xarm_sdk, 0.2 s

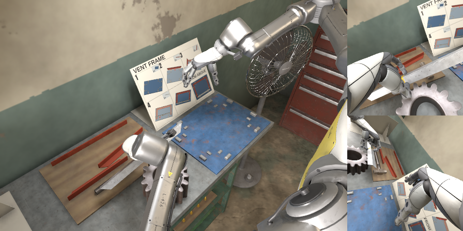R 585 -172 253, 0 0 -100, 80 60 0, 104, tips 9 -10 133, 25 112 135, 6 113 135, -11 113 131. L 591 169 134, 0 -25 -97, -100 8 -2, 12, tips 16 -31 123, 22 -71 125, 7 -48 70, -11 -45 62. Base. Camera 177 543 834, 44 -58 -68, -79 -61 0
right.set_servo_cartesian([585.4, -171.9, 252.9, 179.9, 0.0, 127.2])
right.set_gripper_position(850)
right.move_thumb(8.7, -10.1, 133.0)
right.move_index(24.9, 112.4, 134.9)
right.move_middle(6.5, 112.8, 135.3)
right.move_ring(-11.4, 113.2, 131.3)
left.set_servo_cartesian([590.8, 168.6, 133.7, -179.1, -14.7, -94.5])
left.set_gripper_position(101)
left.move_thumb(16.4, -30.8, 122.8)
left.move_index(22.3, -70.9, 124.7)
left.move_middle(6.9, -47.9, 70.0)
left.move_ring(-11.2, -45.3, 62.4)
base.move(0.0, 0.0, 0.0)

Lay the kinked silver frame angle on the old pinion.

right.set_servo_cartesian([585.6, -172.0, 252.8, 179.9, 0.0, 127.1])
right.move_thumb(8.8, -9.9, 133.1)
right.move_index(24.9, 112.2, 134.9)
right.move_middle(6.5, 112.7, 135.4)
right.move_ring(-11.4, 113.0, 131.4)
left.set_servo_cartesian([539.0, 164.9, 127.0, -179.8, -14.7, -94.7])
left.set_gripper_position(4)
left.move_thumb(18.4, -56.4, 111.7)
left.move_index(22.4, -46.3, 111.0)
left.move_ring(-11.2, -45.8, 61.9)
base.move(0.1, 0.0, 0.0)
